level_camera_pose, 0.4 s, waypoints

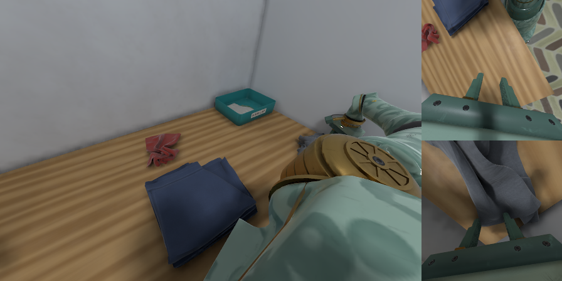R 573 456 477, 1 100 1, -6 -1 100, 49. L -415 226 -31, 27 94 21, -19 27 -94, 37. Base. Head -52 42. Camera 1258, 0 67 74, 100 0 0
R643614369501600501494499600049 L396556242527594521481527406037 B500500500 E500500

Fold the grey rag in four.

R643617369
